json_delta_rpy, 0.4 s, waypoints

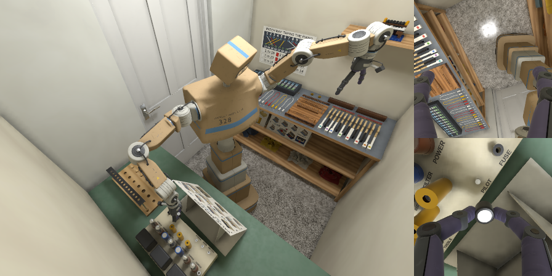R 311 -501 128, 0 0 -100, -78 63 0, 17, tips 0 -16 145, 0 18 146. L 388 436 647, 0 0 -100, 0 -100 0, 126, tips 0 75 146, 0 -74 147. Base. Camera 798 -488 1227, -61 27 -74, 47 88 -7

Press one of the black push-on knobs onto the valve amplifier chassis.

{"right": {"position": {"x": 136.0, "y": 26.1, "z": 9.5}, "rotation": {"roll": -0.3, "pitch": 0.1, "yaw": 2.9}, "grip": 0.02, "thumb": {"thumb_x": 0.0, "thumb_y": 35.2, "thumb_z": -22.3}, "index": {"index_x": 0.0, "index_y": -51.6, "index_z": -39.2}}, "left": {"position": {"x": -0.1, "y": 0.3, "z": 0.2}, "rotation": {"roll": -0.1, "pitch": 0.0, "yaw": 0.0}}, "base": {"forward": 0.1, "left": 0.0, "turn_left": 0.0}}
